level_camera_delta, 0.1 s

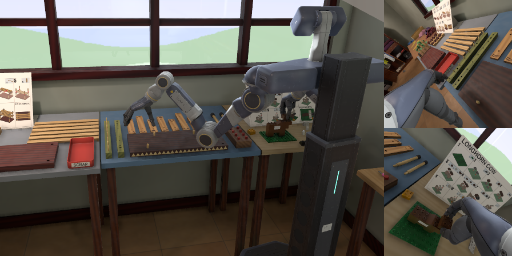R 506 683 1798, 0 100 0, -21 0 98, 25, tips 15 27 124, 23 67 125, 7 67 125, -10 42 56, -22 42 51. L -211 637 1531, 0 100 0, 99 0 -13, 96, tips 15 12 123, 21 -106 124, 4 -106 125, -13 -107 122, -28 -104 102. Base. Camera 804, 1 39 92, 100 -3 0

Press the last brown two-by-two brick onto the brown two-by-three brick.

R501500501500500500485t504532488i498482494m499485494r500500500l500500500 L500500500 B500500500
